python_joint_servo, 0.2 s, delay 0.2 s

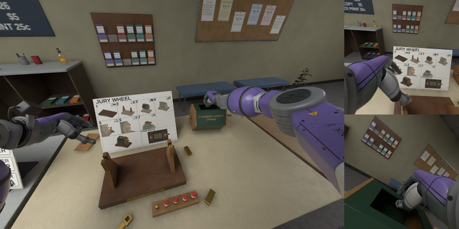R joints -66 140 54 46 -162 9 -76, 767 -417 961, 48 -8 -87, 86 -15 49, 14, tips 15 30 124, 24 57 126, 6 60 125, -10 40 66. L joints 54 32 -5 128 43 -95 62, 511 171 1073, 19 -56 -81, -95 -31 -1, 47, tips 15 -4 124, 15 -89 125, 6 -43 74, -10 -40 66. Torso joints 447. Base. Head -15 35. Camera 165 -22 1349, 79 -21 -57, -25 -97 0
right.servo_j([-1.159, 2.452, 0.937, 0.795, -2.835, 0.158, -1.328])
right.gripper.move(0.014)
right.move_thumb(0.015, 0.030, 0.124)
right.move_index(0.024, 0.057, 0.126)
right.move_middle(0.006, 0.060, 0.125)
right.move_ring(-0.010, 0.040, 0.066)
left.servo_j([0.940, 0.560, -0.079, 2.227, 0.748, -1.665, 1.076])
left.gripper.move(0.047)
left.move_thumb(0.015, -0.004, 0.124)
left.move_index(0.015, -0.089, 0.125)
left.move_middle(0.006, -0.043, 0.074)
left.move_ring(-0.010, -0.040, 0.066)
torso.move(0.447)
base.move(0.000, 0.000, 0.000)
head.move(-0.255, 0.612)

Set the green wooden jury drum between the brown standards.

right.servo_j([-1.166, 2.453, 0.944, 0.789, -2.840, 0.157, -1.326])
right.gripper.move(0.000)
right.move_thumb(0.016, 0.036, 0.123)
right.move_index(0.023, 0.051, 0.125)
right.move_middle(0.006, 0.052, 0.125)
left.move_middle(0.006, -0.044, 0.074)
